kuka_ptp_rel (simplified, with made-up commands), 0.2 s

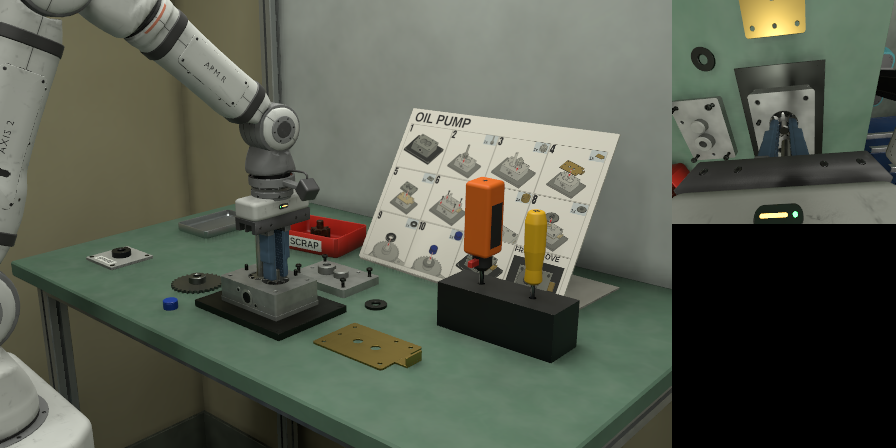R joints 3 16 115 0 48 83, 511 -23 71, 0 0 -100, -100 -8 0, 13. Torso joints 448. Camera -182 -963 491, 63 72 -29, 75 -66 -2

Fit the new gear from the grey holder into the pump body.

PTP_REL {A1 -0.02, A2 0.25, A3 0.08, A4 0.00, A5 -0.32, A6 0.02}
GRIP(0.2)
